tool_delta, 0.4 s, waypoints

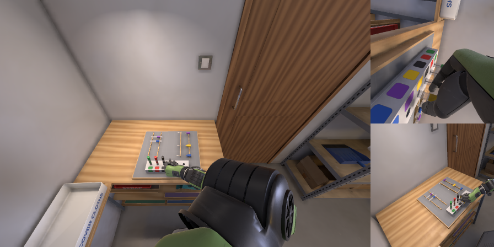R -86 682 364, -23 47 85, -96 0 -27, 11, tips 15 28 125, 15 65 126, 7 43 74, -10 40 66. Base. Head -51 44. Camera 759, 0 69 72, 100 0 0

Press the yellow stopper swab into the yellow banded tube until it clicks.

R495489465495513503501t500500500i499501500m500500500r500500499 B500500500
